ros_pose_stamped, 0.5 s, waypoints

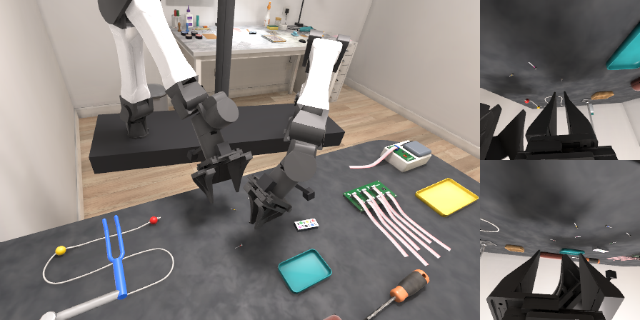R 389 -98 74, 70 23 -67, -32 95 0, 73. L 482 -41 58, 17 -65 -74, 97 25 1, 15. Camera 815 -232 548, -72 28 -63, 29 95 9
right_pose: {position: {x: 0.3891, y: -0.0981, z: 0.0737}, orientation: {x: -0.147, y: 0.903, z: 0.063, w: 0.399}}
right_gripper: {position: 0.0729}
left_pose: {position: {x: 0.4824, y: -0.0411, z: 0.0582}, orientation: {x: 0.572, y: 0.738, z: -0.217, w: 0.285}}
left_gripper: {position: 0.0146}

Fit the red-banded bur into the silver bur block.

right_pose: {position: {x: 0.3887, y: -0.0983, z: 0.0736}, orientation: {x: -0.147, y: 0.903, z: 0.063, w: 0.399}}
left_pose: {position: {x: 0.4859, y: -0.0455, z: 0.0573}, orientation: {x: 0.578, y: 0.736, z: -0.214, w: 0.279}}
left_gripper: {position: 0.0116}
